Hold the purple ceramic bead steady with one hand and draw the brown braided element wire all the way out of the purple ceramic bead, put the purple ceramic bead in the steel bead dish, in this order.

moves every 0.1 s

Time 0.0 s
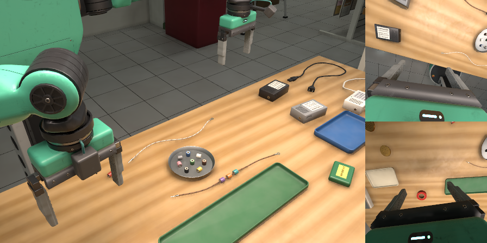C535 R463600336499600500573501569110e372562335 L544596471500600500428500431110e522554561

R498499500 L498499500
R502500503500502500500 L500500497500498500500
R507502507501506500500 L502502492500496500500
R514505513502511500500 L504505485500493501500
R520507518503515499500 L507508479500490502500
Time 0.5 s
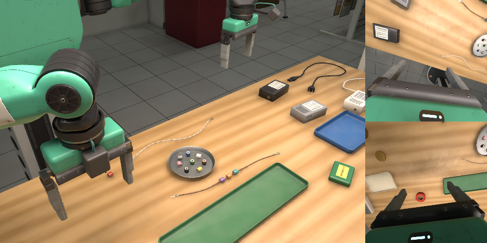C535 R468602340499600502580500560110e376563336 L546598467499600500433499426110e523554558

R524508521503518499500 L508510475501488502500
R525508522503519499500 L508510474501487502500
R524508522503519499500 L508510475500487501500
R524508522504518499460 L508510475500487501460
R524508522504518500460 L508510475500487501460
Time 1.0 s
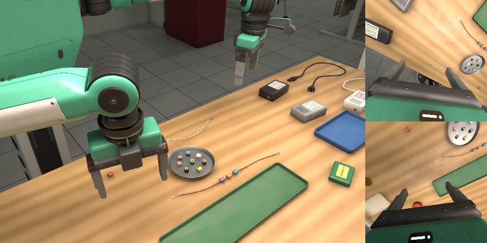C535 R482607351502600508595496530091e388566341 L551604453495600501452498412098e528554544

R524509522503519500460 L508511475500487502460e508501471
R525509522503519499460 L509511475500487502460e507500471
R525509522503518499462 L508511475500487501460
R524509521503518499500 L508511475500488501470
R524509522503519499500 L508511475500488502500
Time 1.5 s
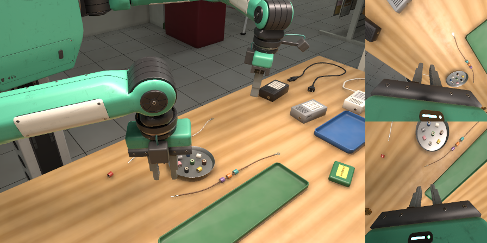C535 R496612362505599511600495496024e399570349 L556611440491600500474497404018e532555531

R524510521503519499500 L508512475500487502500
R524510521504519499500 L508512475500487501500
R524511521504518499500 L507513476500487501500
R524511521503518499500 L507513476500487502500
R524512521503518499500 L507514477501487502500
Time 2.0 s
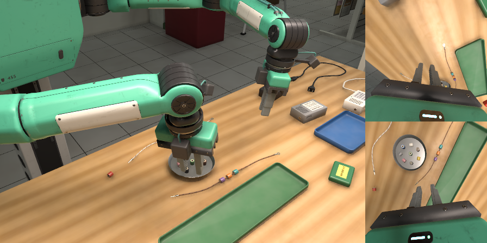C535 R509618373511598515592495462024e410573358 L561618427487599498498498400018e533559517

R523512521503519499500 L508514477501488501500e499504470
R523513520503519499500 L507516477500488501500
R523514519503519499500 L507515477500487501500
R522516519503518499500 L506518479500487502500
R521518518503518499500 L506519480500487501500
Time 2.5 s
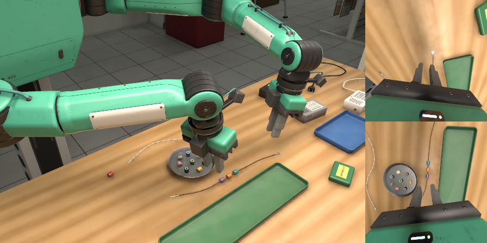C535 R522627383517597516574498433024e419576369 L565628415484599496521499402018e532562502

R517519515503517500500 L505520484500488501500
R513518512502515500500 L503518488500490501500
R507515508502512499500 L501515493500492501500
R503512504501508499500 L499510497500495500500
R500507500501505499500 L499506499500497500500
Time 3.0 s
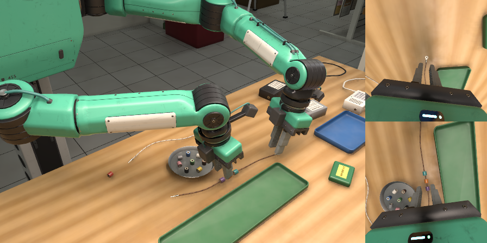C535 R528635387521597515558500419024e423580376 L566636411483598494535500406018e530568495

R499502501
hold
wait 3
R498498500 L498498500
R497497500 L497497501
R496497500 L497497501
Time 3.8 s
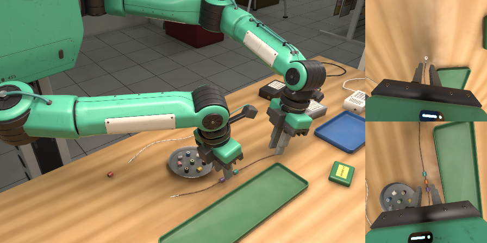C535 R528636387521597515557500418024e423581376 L566636411483598494535500406018e530568495

hold
L498498500
hold
hold
R497501498 L499499501
R495504495 L498500501
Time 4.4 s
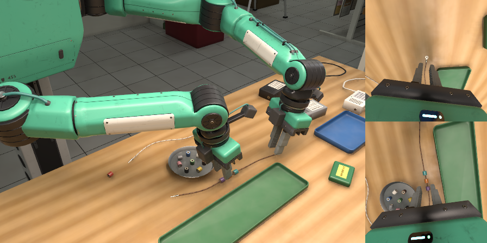C535 R528636387521597515557500418024e422581375 L566636411483598494535500406018e530568495

R495507496 L498502502
R497509499 L498502502
R498509500 L499502502
R498507500 L499502501
R498504500 L498502500
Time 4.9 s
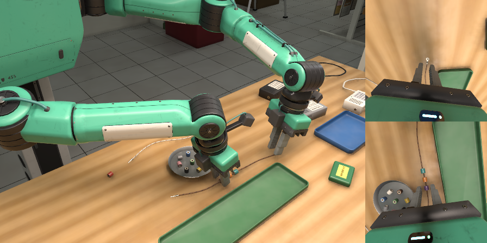C535 R527640386521597515557500418024e422583375 L566638412483598494535500406018e530569496

R498502500500500500476 L498502500
L498501500
L498501500
hold
hold
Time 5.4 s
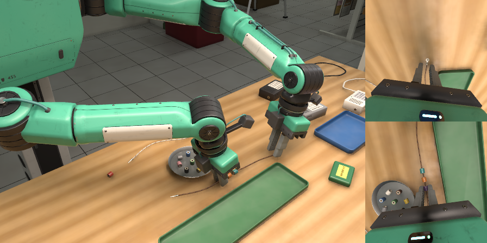C535 R527641386521597515557500418011e422584375 L566639411483598494535500406018e530569495

hold
L499499501
L499501501
L499504501
L499504500
L499504500
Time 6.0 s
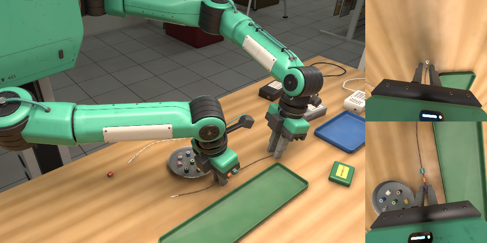C535 R527641386521597515557500418011e422584375 L566641412483598494535500406018e530570495

L498503500
L498498500
hold
hold
hold
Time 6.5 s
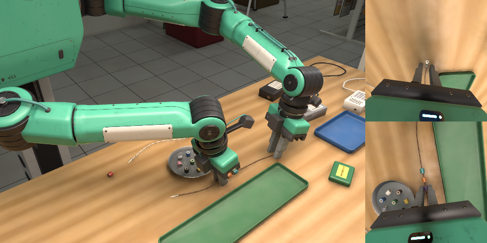C535 R527641386521597515557500418011e422584375 L566641411483598494535500406018e530570495

hold
hold
L499499500500500500482
hold
hold
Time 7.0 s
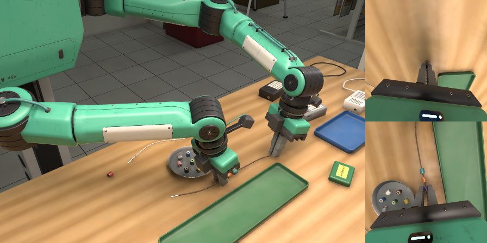C535 R527641386521597515557500418011e422584375 L566641411483598494535500406003e530570495

L498499501
hold
hold
hold
L503498505500498499500
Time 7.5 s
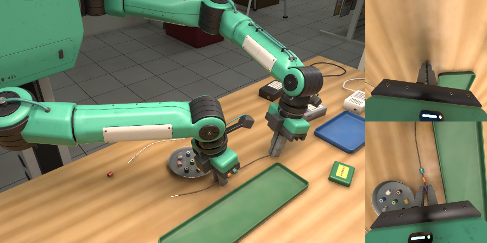C535 R527641386521597515557500418011e422584375 L566641412483598494535500407003e530570495

L509497510500497499500
L516497516500495500500
L519498520500494500500
L521499523500493500500
L522499524500493500500
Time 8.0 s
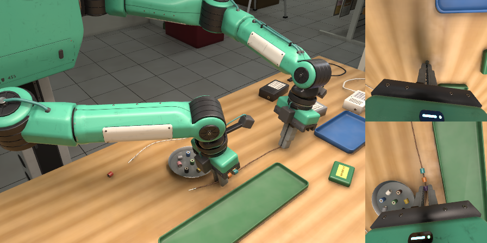C535 R527641386521597515557500418011e422584375 L576640421484598492545500411003e531571500

L522499523500493499500
L523498523500493499500e500499502
R498497500 L523498523500493499500e500500500
R498496500 L521498522500493500500e500500497
R498495500 L518499520501494500500
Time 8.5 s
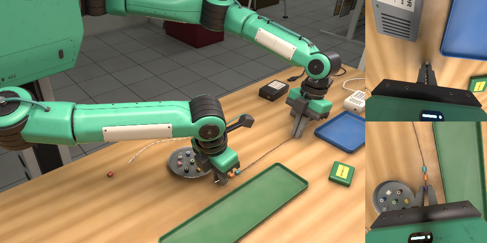C535 R527640386521597515557500418011e422583375 L589640433485598490556500417003e531570503

L516498517500495499500
R498497500 L511498512500496499500
L507499509
L502499504500499500500
hold
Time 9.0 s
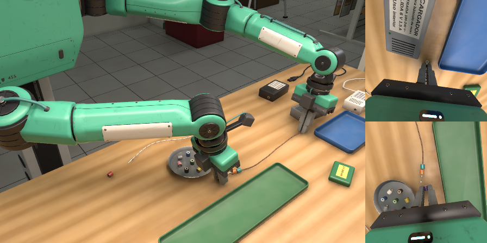C535 R527640385521597515557500418011e422583374 L594641437486599490560500420003e531571504

L498498500
hold
hold
hold
R498496500500504500500
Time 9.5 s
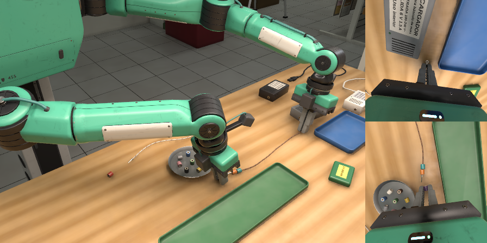C535 R527640385521597515557500418011e422583374 L594640437486599490560500420003e531571504

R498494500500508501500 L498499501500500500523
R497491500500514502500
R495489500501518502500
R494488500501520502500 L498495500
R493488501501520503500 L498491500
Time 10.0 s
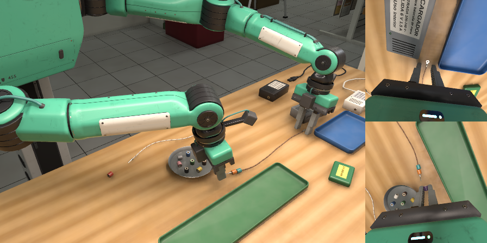C535 R525635385522597510531503405011e420581372 L594640437486599490560500420026e531570504

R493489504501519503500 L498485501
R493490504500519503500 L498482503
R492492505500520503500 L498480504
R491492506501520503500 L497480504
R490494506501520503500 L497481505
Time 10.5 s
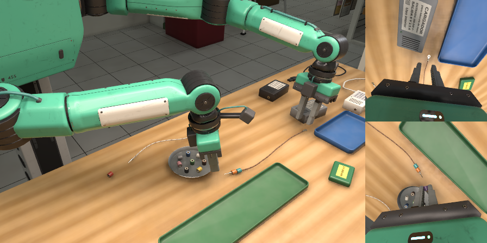C535 R522631388519598503495504400011e420579371 L594631439486599490560500420026e532567507

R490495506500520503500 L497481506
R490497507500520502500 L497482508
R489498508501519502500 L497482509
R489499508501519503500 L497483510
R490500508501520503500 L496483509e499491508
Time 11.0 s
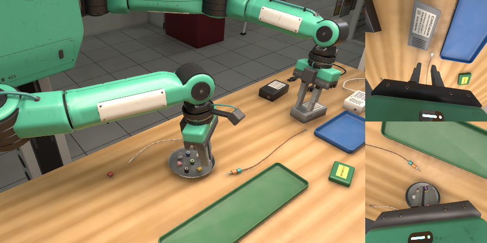C535 R517630392514599498460504408011e419579370 L593623443486599490560500420026e533563513

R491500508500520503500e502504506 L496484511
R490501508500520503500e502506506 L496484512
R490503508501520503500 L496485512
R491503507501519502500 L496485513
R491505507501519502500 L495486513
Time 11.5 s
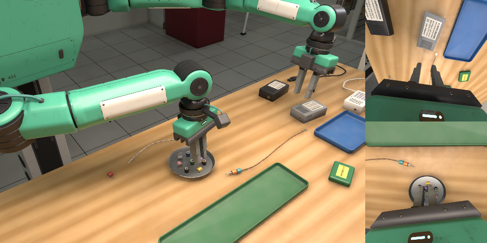C535 R513632396509599495430503429011e420582371 L592615450486599490560500420026e533560520

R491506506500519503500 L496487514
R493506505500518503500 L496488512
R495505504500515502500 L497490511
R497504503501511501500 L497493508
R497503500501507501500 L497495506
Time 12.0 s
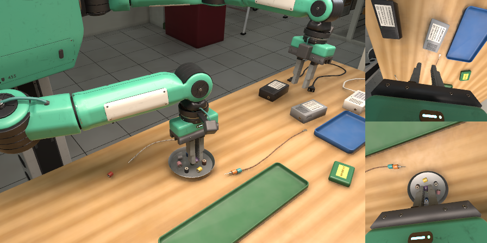C535 R511635398504600494413500450011e420584373 L591611455486599490560500420026e532558527

hold
R498500500500501500500
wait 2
R499499500
R499500500
R500502500
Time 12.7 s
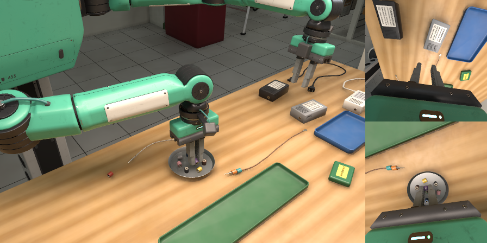C535 R511636398503600494413500451011e421585374 L591611455486598490560500420026e532558527

R499504500
R499504500
R499503500
R499503500
R498504500
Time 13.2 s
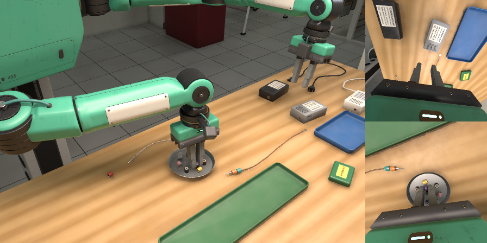C535 R512639398503600494413500451011e421586374 L591611455486598490560500420026e532558527

R498504500
hold
hold
hold
R499499500500500500510
R499499500500500500503
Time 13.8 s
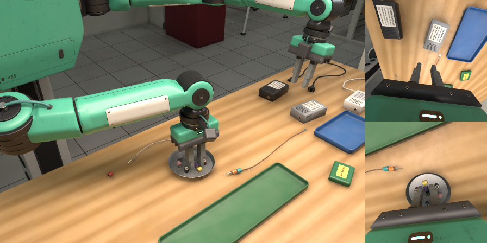C535 R512640398503600494413500451021e421586375 L591611455486598490560500420026e532558527

R498496500
R498493500
R498486500
R498479500
R494469499
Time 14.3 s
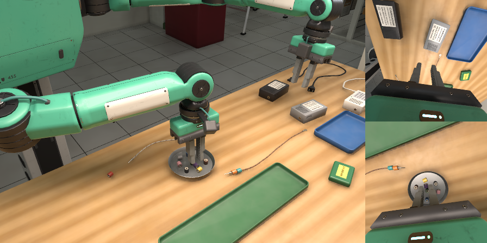C535 R511633398503600494413500451014e421584374 L591611455486598490560500420026e532558527

R486460498
R476454495
R467454494
R465460494500500500540e482478473
R468469495500500500540e484474476
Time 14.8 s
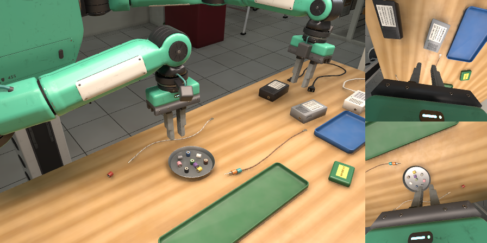C535 R498612395504600494413500451028e414575362 L591611455486598490560500420026e532558527

R477480496500500501540e488481484
R488491498500500501521
hold
hold
hold
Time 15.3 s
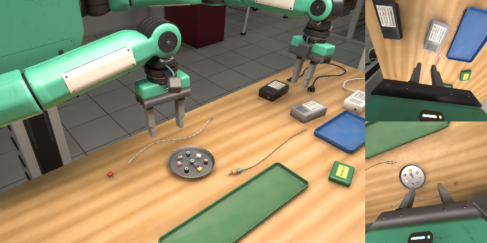C535 R494608395503600493413500451060e410570358 L591611455486598490560500420026e532558527

hold
hold
hold
hold
hold
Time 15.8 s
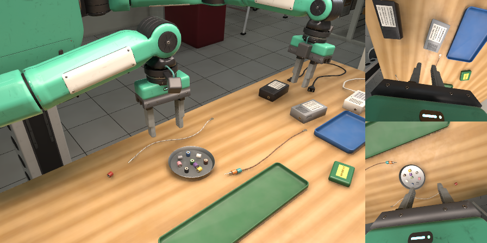C535 R494609395503600493413499451060e410570358 L591611455486598490560500420026e532558527

hold
hold
hold
hold
hold
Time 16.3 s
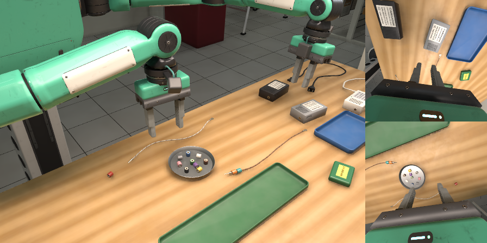C535 R494609395503600493413499451060e410570358 L591611455486598490560500420026e532558527

done
